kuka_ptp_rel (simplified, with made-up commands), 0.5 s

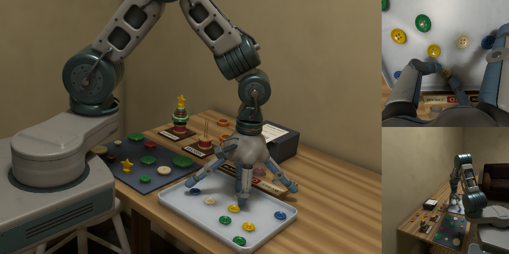R joints -24 74 27 117 2 35 -96, 433 -234 22, 0 0 -100, 70 71 0, 30, tips 0 -25 158, 124 0 138, 0 24 157, -124 0 138. Torso joints 567. Base. Camera -289 -740 560, 67 63 -40, 71 -70 6

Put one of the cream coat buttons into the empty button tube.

PTP_REL {A1 0.16, A2 0.00, A3 0.26, A4 -0.05, A5 -0.01, A6 -0.20, A7 -0.15}
GRIP(19.7)
SET_thumb({thumb_x 0.0, thumb_y 4.5, thumb_z -0.1})
SET_middle({middle_x 0.0, middle_y -5.9, middle_z -0.7})
